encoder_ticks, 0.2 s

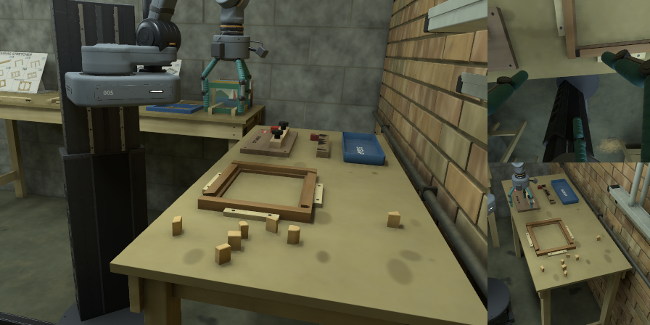R joints -96 66 10 133 -7 43 113, 254 294 1043, -2 3 -100, 99 -12 -3, 128. Torso joints 851. Base. Camera 1198 -239 1208, -81 50 -29, 52 86 4
956,2794,2165,3562,1964,2537,3337,128,851,0,0,2048

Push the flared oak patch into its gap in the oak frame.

958,2792,2155,3558,1959,2554,3335,128,826,0,0,2048
